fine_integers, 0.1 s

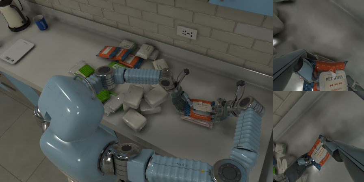R 475 -318 179, -15 97 -17, 40 -9 -91, 54, tips 57 140 61, 29 204 87, 5 217 94, -20 206 87, -44 176 77. L 503 -271 64, -26 -92 -28, -33 -19 92, 0, tips 15 -77 125, 25 -92 127, 6 -93 129, -11 -91 123, -28 -92 106. Camera -71 -398 1048, 44 37 -82, 50 -86 -11
47527,-31755,17887,-16762,-4697,-1733,5375,5695,14037,6058,2916,20437,8678,459,21688,9422,-2013,20626,8724,-4447,17584,7659,50305,-27055,6425,17894,-5023,-26,0,1509,-7672,12477,2488,-9204,12682,592,-9255,12916,-1121,-9148,12266,-2784,-9244,10640

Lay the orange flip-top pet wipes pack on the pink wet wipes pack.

47566,-31943,18979,-16645,-4707,-1702,5419,5726,14089,6074,2918,20457,8651,458,21790,8974,-2024,20622,8733,-4455,17581,7663,50298,-26941,6412,18359,-4818,-113,0,1659,-7772,12577,2438,-9704,12632,699,-9756,12666,-1121,-10098,12266,-2884,-10298,10740
